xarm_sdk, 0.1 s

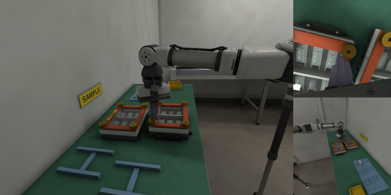R 843 66 68, 0 1 -100, 97 24 0, 0. Base. Camera 865 579 346, 1 -93 -36, -100 2 -6
arm.set_servo_cartesian([843.5, 65.9, 68.2, 179.8, -0.3, 103.7])
arm.set_gripper_position(0)
base.move(0.0, 0.0, 0.0)

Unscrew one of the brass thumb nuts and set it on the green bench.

arm.set_servo_cartesian([857.3, 68.8, 68.3, 179.6, -0.3, 103.9])
arm.set_gripper_position(4)
base.move(-0.1, 0.2, 0.0)
